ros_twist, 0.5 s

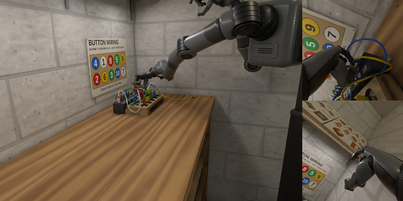R 531 59 1402, 68 46 -57, 47 33 82, 43, tips 17 6 119, 27 87 120, 6 44 75, -13 40 67. L 739 344 933, -13 57 -81, -78 -56 -26, 0, tips 12 -36 108, 25 -56 110, 6 -45 64, -14 -43 56. Base. Camera -443 958 1226, 82 -50 -27, -53 -85 -2

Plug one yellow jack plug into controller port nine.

right_twist: {linear: {x: 0.000, y: 0.000, z: 0.000}, angular: {x: 0.00, y: 0.00, z: 0.00}}
right_gripper: {position: 0.043}
right_thumb: {thumb_x: 0.000, thumb_y: 0.000, thumb_z: 0.000}
right_index: {index_x: 0.000, index_y: 0.000, index_z: 0.000}
right_middle: {middle_x: 0.000, middle_y: 0.000, middle_z: 0.000}
right_ring: {ring_x: 0.000, ring_y: 0.000, ring_z: 0.000}
left_twist: {linear: {x: 0.000, y: 0.000, z: -0.007}, angular: {x: 0.03, y: 0.01, z: -0.01}}
left_gripper: {position: 0.000}
left_thumb: {thumb_x: 0.000, thumb_y: 0.000, thumb_z: 0.000}
left_index: {index_x: 0.000, index_y: 0.000, index_z: 0.000}
left_middle: {middle_x: 0.000, middle_y: 0.000, middle_z: 0.000}
left_ring: {ring_x: 0.000, ring_y: 0.000, ring_z: 0.000}
cmd_vel: {linear: {x: 0.000, y: 0.000}, angular: {z: 0.000}}
